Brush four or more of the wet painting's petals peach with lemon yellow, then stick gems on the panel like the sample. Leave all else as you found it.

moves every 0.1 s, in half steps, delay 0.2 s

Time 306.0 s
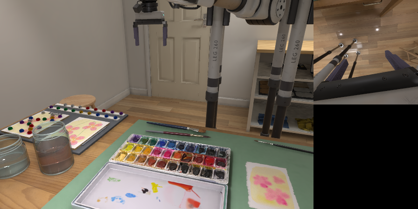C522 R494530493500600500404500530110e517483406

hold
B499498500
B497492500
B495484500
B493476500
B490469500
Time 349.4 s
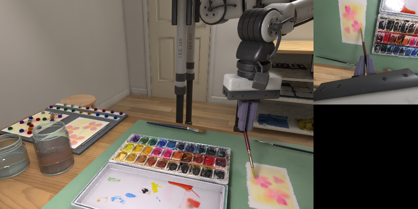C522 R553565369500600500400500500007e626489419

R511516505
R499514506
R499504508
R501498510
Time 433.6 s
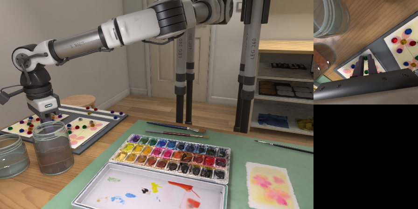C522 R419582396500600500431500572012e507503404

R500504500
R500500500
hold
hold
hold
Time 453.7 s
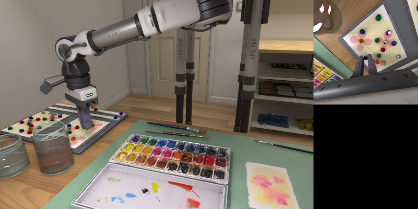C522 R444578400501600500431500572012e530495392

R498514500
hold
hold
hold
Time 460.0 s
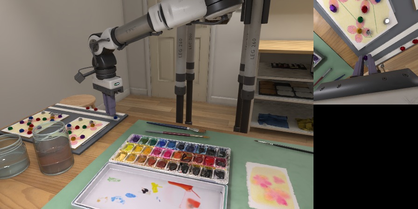C522 R457578425500600501431500572012e536491391

R486516480
R495518491
R498512500
R500506500
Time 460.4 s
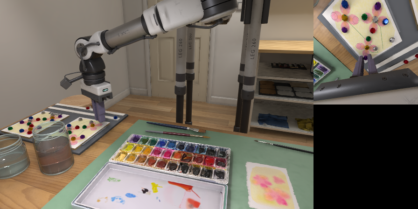C522 R451580417500600500431500572012e533493391

hold
hold
hold
R500502500
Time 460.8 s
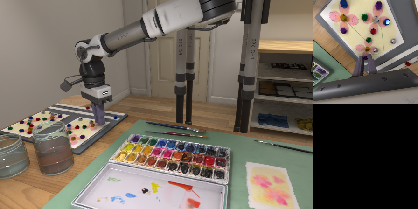C522 R451582417500600500431500572012e533494391

R500504500
R500506500
R500506500
R500506500
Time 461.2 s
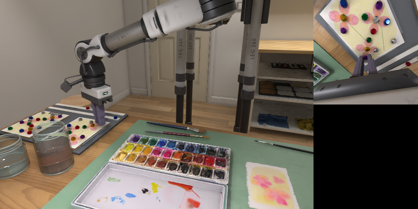C522 R451582417500600500431500572012e533494391

R500506500
R500500500
hold
hold
hold
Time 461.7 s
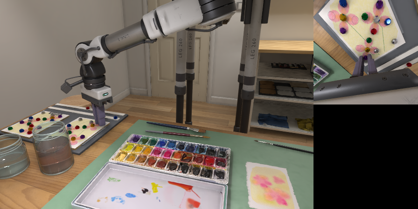C522 R451583417500600500431500572012e533495391

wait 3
R500502500
hold
hold
R500502500500500500510
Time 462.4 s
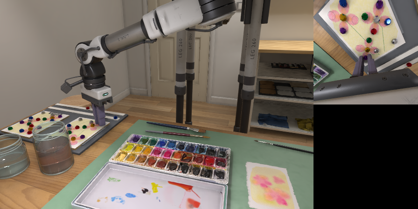C522 R451583417500600500431500572012e533495391

R500502500500500500508
hold
hold
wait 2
R500492500
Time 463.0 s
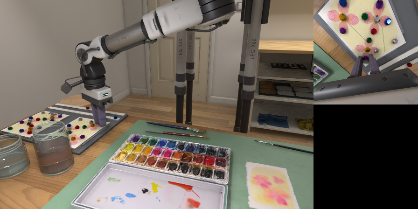C522 R451583417500600500431500572020e533495391

R500482500
R497476510500500500503
R490482531498500502500
R478488560496500503500
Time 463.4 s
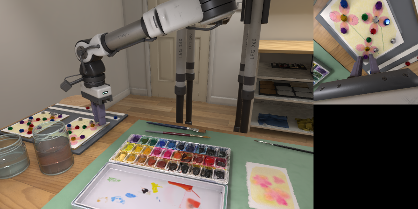C522 R451581417500600500431500572020e533494391

R469492585493500507500
R463496600491500507500
R462498606491500509500
R465504596493500507500
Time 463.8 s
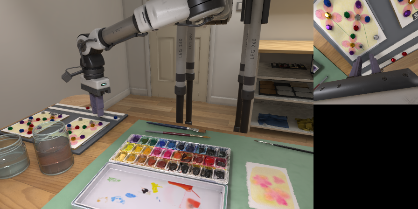C522 R447579427497600497431500572023e527492393

R472514575495500505500
R484516546498500504500
R493510521
hold
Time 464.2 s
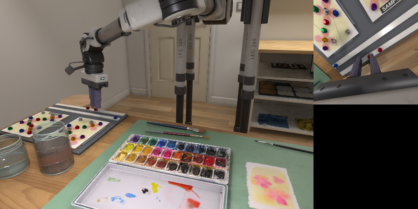C522 R440580448492599492431501572023e513492400

hold
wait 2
R498510500
R498518500500500500477
hold
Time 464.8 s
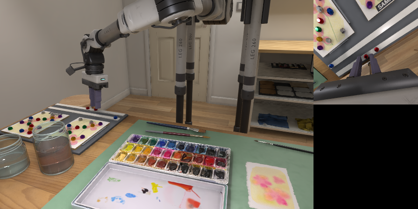C522 R439581449492599492431500572023e511493401

R500504500
R500500500
hold
hold
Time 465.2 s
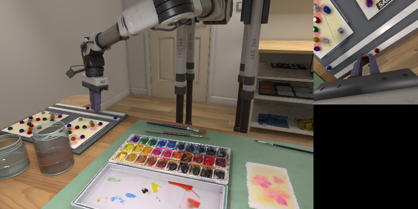C522 R439583449492599492431500572013e511494401

hold
hold
R500486500
R501472496500498500500
R499472476500488502500
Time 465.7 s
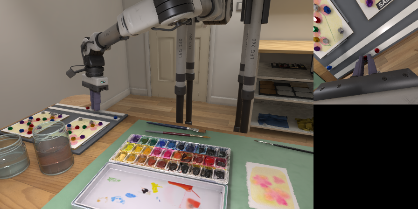C522 R439583449492599491431500572012e511494401

R500484450500478500500
R499492417500468500500
R498494393500462500500
R499496381500460500500
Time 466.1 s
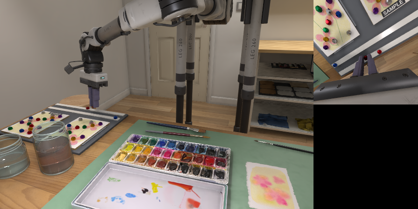C522 R439579444492599491425500567012e514491400

R499500381500460500500
R499502381500458500500
R499502381500458500500
R499500379498460500500
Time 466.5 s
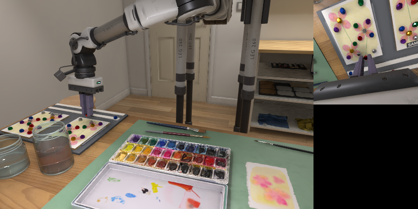C522 R439578425494599490412500547012e522491396

R499500385498460500500
R498504403500464500500
R499510429500470500500
R499516464498482500500
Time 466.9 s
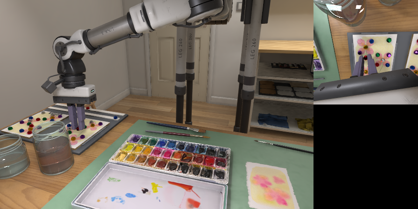C522 R439578397498599488401500516012e526493394

R500518488
R500514500
hold
hold
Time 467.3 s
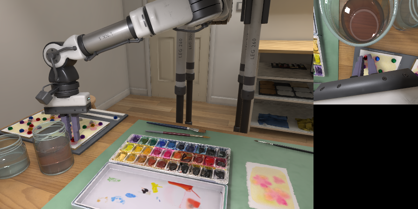C522 R439581388500599488400500502012e525495394

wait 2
R498500500
R498504502
hold
R500506500
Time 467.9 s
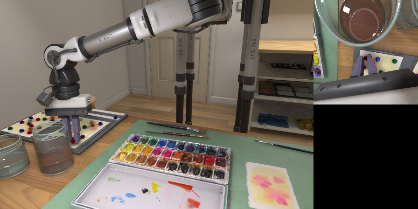C522 R439581388500599488400500502012e525495394

R500504500
R500506500
R500504500
R500500500
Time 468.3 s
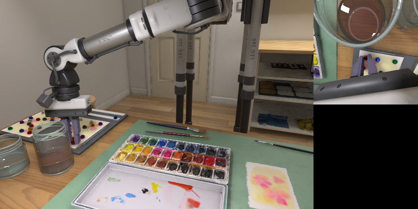C522 R439582388500599488400500502012e525496394

hold
hold
hold
hold
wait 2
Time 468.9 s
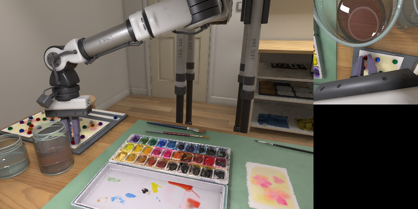C522 R439582388500599488400500502012e525496394

R500502500
hold
hold
R500502500500500500510
R500502500500500500508
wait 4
R500494498
R500484498
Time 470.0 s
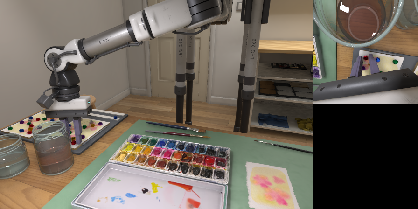C522 R439583388500599488400500502020e525496394

R507478511502500500504
R516482530504500501500
R531490556506500501500
R546494581506500499500
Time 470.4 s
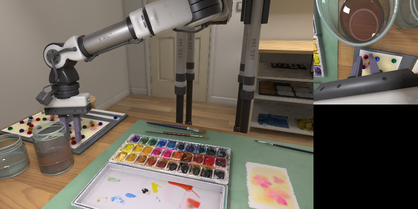C522 R439581388500599488400500502020e526495394

R554494594508500499500
R558496600510500499500
R558500600510500499500
R557500602510500499500
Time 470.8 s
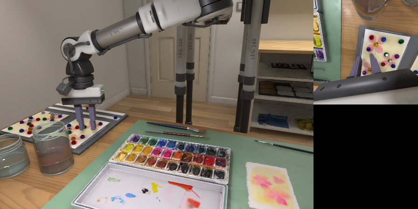C522 R447578403500600492400500502024e532492392

R551504591508500499500
R541512570506500499500
R525516544
R512510520504500501500
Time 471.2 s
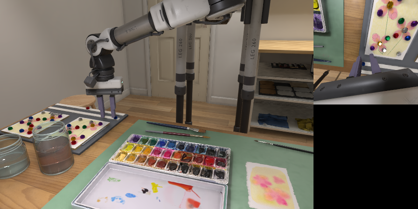C522 R459579423499600498400499502024e538491390

hold
R500500500
hold
hold
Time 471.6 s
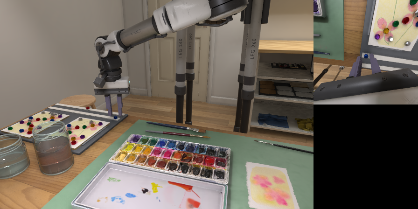C522 R462581429499600500400499502024e539492390

R498512500498500498500
R498520500498500498476
R498518502
hold
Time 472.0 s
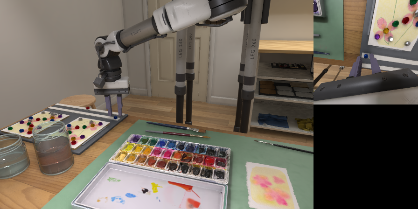C522 R462581429500600500400500502024e538492390

hold
hold
hold
hold
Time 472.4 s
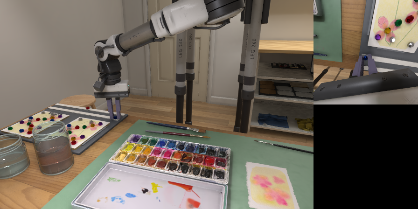C522 R462584429500600500400500502012e537493391

hold
R500486500
R498472498
R492472485
R481484471
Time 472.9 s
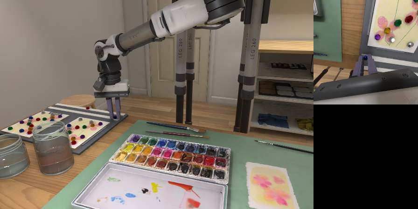C522 R461583429500600500400500502012e537493391

R468494453
R457496442
R454498436
R456500436
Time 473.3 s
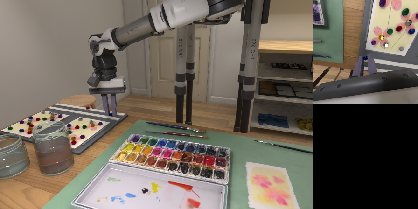C522 R458579424500600500400500502012e537491391

R464506447
R473510460
R485516478
R495518491
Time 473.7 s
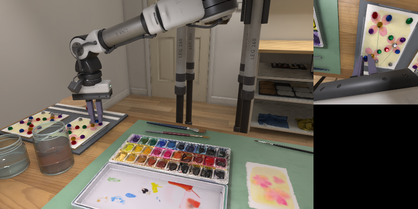C522 R449579411501600500400501502012e533493391

R500514500
hold
hold
hold
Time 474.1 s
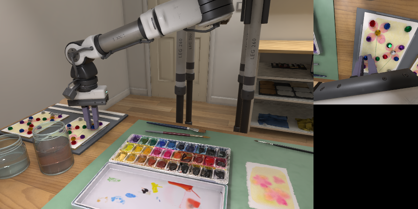C522 R448582408500600500400500502012e532495392

hold
hold
R500502502
R500504502
R502506502
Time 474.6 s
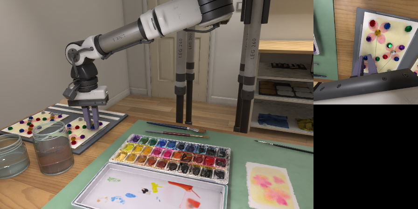C522 R448582408500600500400500502012e532495392

R502506500
R500504500
R500504500
R500500500
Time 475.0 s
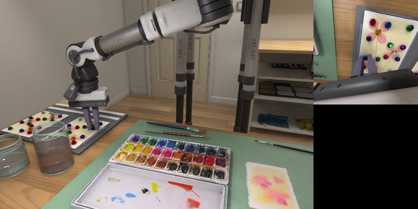C522 R448583409500600500400500502012e532496392

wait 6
R500502500
hold
hold
R500502500500500500510
R500502500500500500508
hold
hold
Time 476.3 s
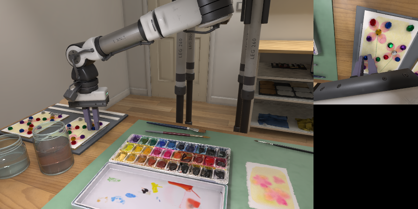C522 R448583409500600500400500502012e532496392

hold
hold
R500494500
R500480500
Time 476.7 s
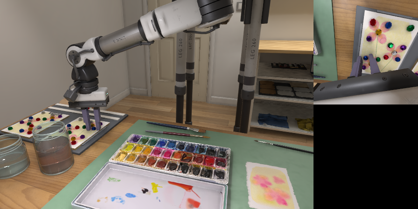C522 R448583409500600500400500502020e532496392

R495474511500500500503
R488480533
R476490559
R467494584
